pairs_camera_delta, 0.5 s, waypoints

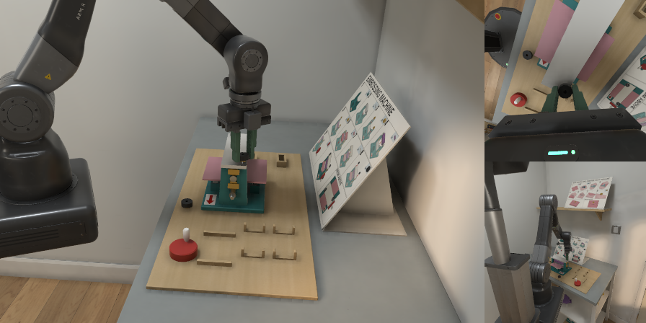R 2 -16 1058, -3 90 44, 87 -20 46, 26. Base. Camera 600, 3 -90 -44

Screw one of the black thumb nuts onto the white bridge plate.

position x=+0 y=+1 z=+0 rotation rx=-1.7 ry=+54.1 rz=+26.1 grip=-26 | base forward=+0 left=+0 turn_left=+0.0
